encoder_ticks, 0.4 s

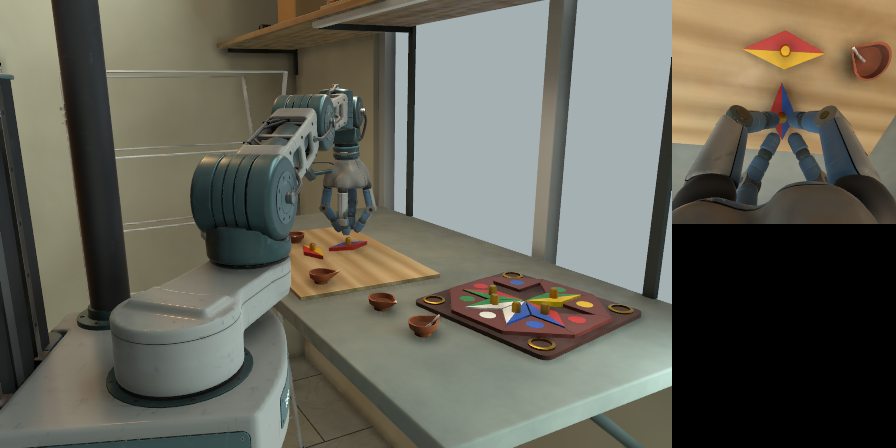R joints -64 -5 64 31 1 81 -2, 334 667 64, 2 5 -100, 34 94 6, 24, tips 0 -22 158, 21 0 158, 0 21 158, -21 0 157. Torso joints 585. Base. Camera 175 -570 368, 10 97 -23, 99 -11 -2
1318,1994,2780,2404,2061,2972,2024,24,0,-22,158,21,0,158,0,21,158,-21,0,157,585,0,0,2048

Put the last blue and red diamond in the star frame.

1323,1986,2775,2433,2062,2948,2027,24,0,-22,158,21,0,158,0,22,158,-21,0,157,585,0,0,2048
